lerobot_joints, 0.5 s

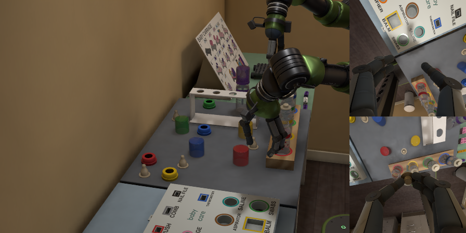R joints -45 23 98 24 -89 147, 440 196 298, 0 0 -100, -10 -99 0, 15, tips 0 -15 145, 12 17 147, -12 17 147. L joints 51 11 99 40 -99 110, 423 531 201, 0 0 -100, 87 -50 0, 57, tips 0 38 146, 12 -36 147, -12 -36 147. Torso joints 765. Base. Camera 280 1614 831, 29 -85 -45, -95 -30 -5
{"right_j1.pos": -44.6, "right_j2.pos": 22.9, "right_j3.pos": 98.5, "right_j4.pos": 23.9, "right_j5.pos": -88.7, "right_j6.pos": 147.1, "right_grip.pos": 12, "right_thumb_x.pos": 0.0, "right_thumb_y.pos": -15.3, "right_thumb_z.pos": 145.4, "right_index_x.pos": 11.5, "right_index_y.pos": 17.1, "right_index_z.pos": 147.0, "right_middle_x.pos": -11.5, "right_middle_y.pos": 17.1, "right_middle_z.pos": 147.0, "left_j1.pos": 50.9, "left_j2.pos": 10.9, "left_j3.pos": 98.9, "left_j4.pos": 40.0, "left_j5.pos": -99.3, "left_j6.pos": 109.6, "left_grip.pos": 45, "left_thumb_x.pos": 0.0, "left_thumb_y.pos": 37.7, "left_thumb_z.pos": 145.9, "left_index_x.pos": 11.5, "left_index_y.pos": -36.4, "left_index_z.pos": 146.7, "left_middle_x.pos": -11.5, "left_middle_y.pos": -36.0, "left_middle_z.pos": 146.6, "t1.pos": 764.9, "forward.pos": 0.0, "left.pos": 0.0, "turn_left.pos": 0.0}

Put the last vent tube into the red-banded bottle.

{"right_j1.pos": -53.2, "right_j2.pos": 25.4, "right_j3.pos": 90.5, "right_j4.pos": 22.9, "right_j5.pos": -82.3, "right_j6.pos": 146.8, "right_grip.pos": 0, "right_thumb_x.pos": 0.0, "right_thumb_y.pos": -4.3, "right_thumb_z.pos": 141.1, "right_index_x.pos": 11.5, "right_index_y.pos": 8.0, "right_index_z.pos": 143.4, "right_middle_x.pos": -11.5, "right_middle_y.pos": 7.9, "right_middle_z.pos": 144.1, "left_j1.pos": 50.7, "left_j2.pos": 10.8, "left_j3.pos": 99.0, "left_j4.pos": 39.9, "left_j5.pos": -99.2, "left_j6.pos": 109.8, "left_grip.pos": 45, "left_thumb_x.pos": 0.0, "left_thumb_y.pos": 37.7, "left_thumb_z.pos": 145.9, "left_index_x.pos": 11.5, "left_index_y.pos": -36.6, "left_index_z.pos": 147.0, "left_middle_x.pos": -11.5, "left_middle_y.pos": -36.6, "left_middle_z.pos": 146.9, "t1.pos": 764.9, "forward.pos": 0.1, "left.pos": 0.0, "turn_left.pos": 0.0}
